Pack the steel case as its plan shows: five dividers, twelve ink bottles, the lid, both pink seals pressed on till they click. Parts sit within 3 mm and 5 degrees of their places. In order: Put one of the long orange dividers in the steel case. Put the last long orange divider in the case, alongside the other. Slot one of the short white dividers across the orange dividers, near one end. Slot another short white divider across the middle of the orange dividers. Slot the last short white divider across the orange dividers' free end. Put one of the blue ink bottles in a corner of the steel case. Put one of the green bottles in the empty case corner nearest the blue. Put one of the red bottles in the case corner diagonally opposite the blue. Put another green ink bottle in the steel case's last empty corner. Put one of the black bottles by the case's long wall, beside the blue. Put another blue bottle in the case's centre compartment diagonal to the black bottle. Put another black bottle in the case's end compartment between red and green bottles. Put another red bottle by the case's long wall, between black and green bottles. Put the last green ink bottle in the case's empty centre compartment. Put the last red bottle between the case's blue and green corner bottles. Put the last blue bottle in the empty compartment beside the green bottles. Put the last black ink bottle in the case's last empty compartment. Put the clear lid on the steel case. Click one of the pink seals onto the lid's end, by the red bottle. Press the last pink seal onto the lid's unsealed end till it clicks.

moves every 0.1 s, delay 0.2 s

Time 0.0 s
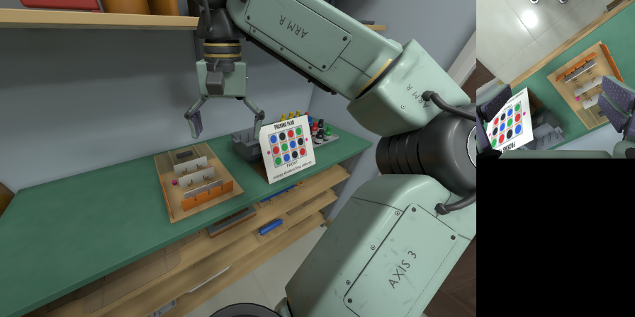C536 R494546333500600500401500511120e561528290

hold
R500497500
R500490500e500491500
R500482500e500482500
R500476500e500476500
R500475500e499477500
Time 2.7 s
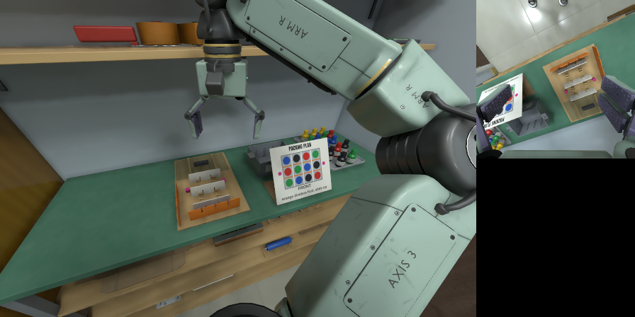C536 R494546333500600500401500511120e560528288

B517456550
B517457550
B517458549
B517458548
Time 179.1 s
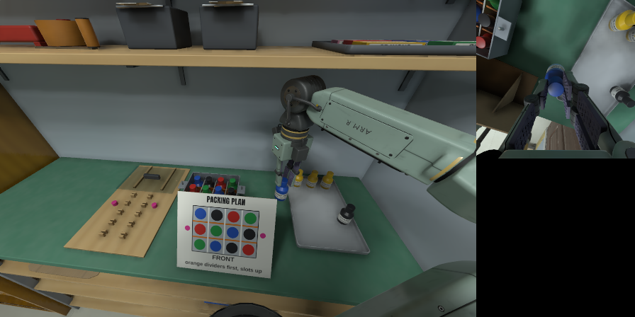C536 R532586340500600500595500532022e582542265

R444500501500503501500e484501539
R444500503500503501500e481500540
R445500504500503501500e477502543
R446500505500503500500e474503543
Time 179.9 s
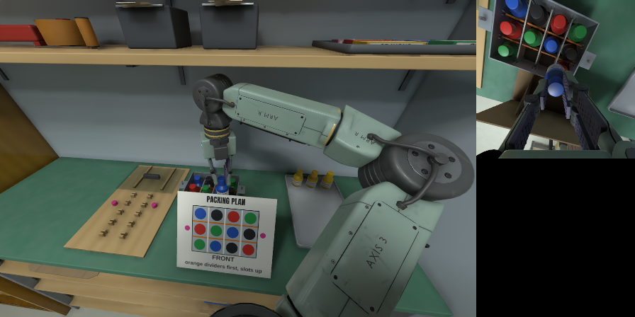C536 R486586342500600499597500524022e565542298

R473501503501502500500
R482501501
R492501501
hold
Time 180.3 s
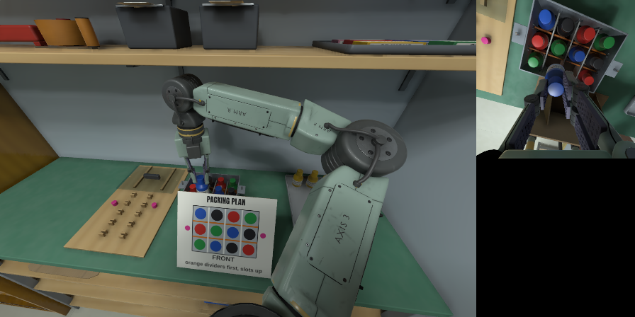C536 R471587344500600500598500521022e553542309

hold
hold
hold
R500503499
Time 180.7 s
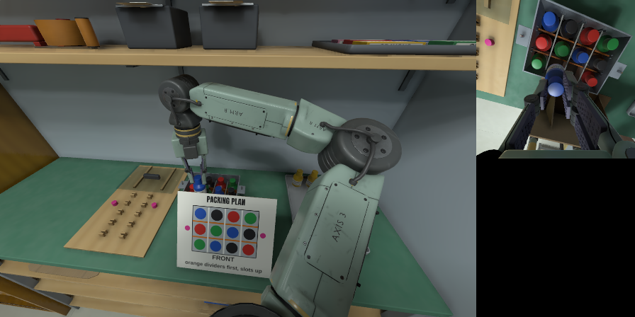C536 R470587344500600500598500521022e552542310

R500508499
R500515500
R500521500
R501525500
R500527500
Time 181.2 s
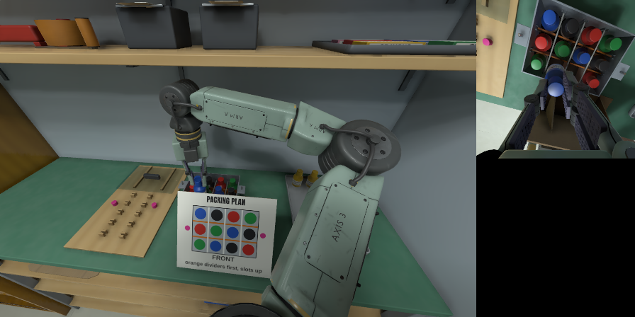C536 R470590344500600500598500521022e553543311

R500527500
R500526500
R500521500
R500514500
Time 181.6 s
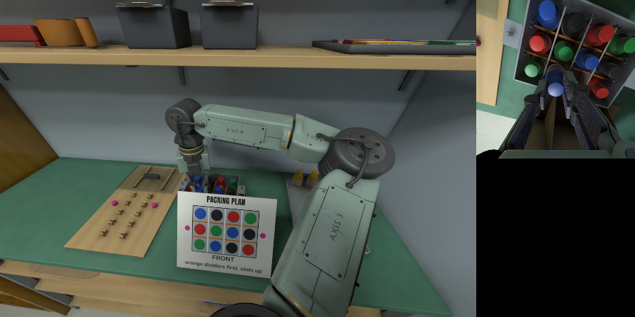C536 R470601344500600500598500521022e554548312

R500510500
R500509500
hold
R500502500
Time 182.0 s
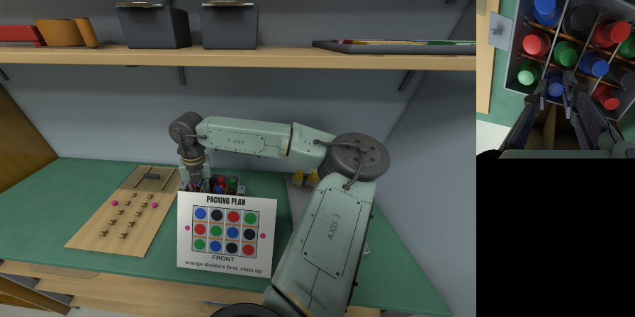C536 R470609344500600500598500521022e555551313

hold
hold
R500501500500500500510
R500501500500500500505
hold
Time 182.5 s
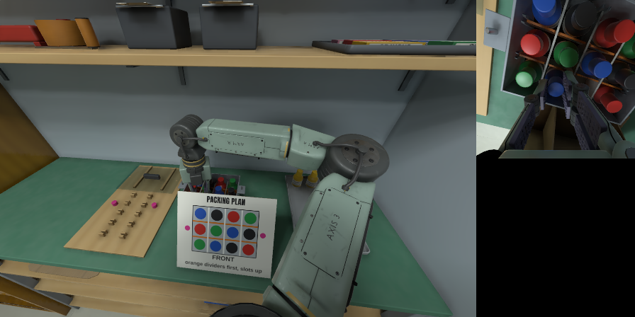C536 R470610344500600500598500521022e555551313

hold
hold
hold
R500489500
R501479500500500500511
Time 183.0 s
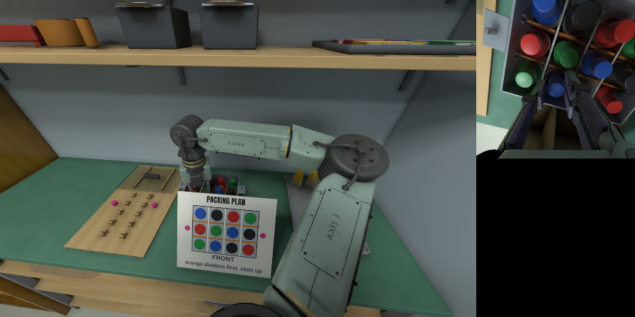C536 R470610344500600500598500521027e555551313

R507478499
R515483499
R530488498
R544490497e531506474
